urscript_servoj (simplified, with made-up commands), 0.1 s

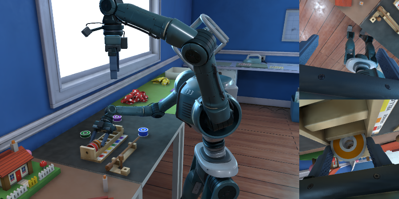R joints 35 34 -30 82 81 -65 130, 570 -165 57, 33 69 -64, -90 43 0, 63. L joints 159 24 -137 66 -33 110 -155, 420 233 531, 0 0 -100, 0 -100 0, 110. Torso joints 481. Base. Camera 356 1055 694, -6 -95 -31, -100 7 -1
right: servoj([0.6188, 0.6002, -0.5225, 1.4336, 1.4125, -1.1333, 2.2747])
right: rq_move(109)
left: servoj([2.7795, 0.4131, -2.3957, 1.1443, -0.5828, 1.9269, -2.6992])
left: rq_move(0)
set_torso([0.481])
set_base([0.000, 0.000, 0.0000])

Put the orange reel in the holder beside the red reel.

right: rq_move(65)
set_base([0.000, 0.000, -0.0002])
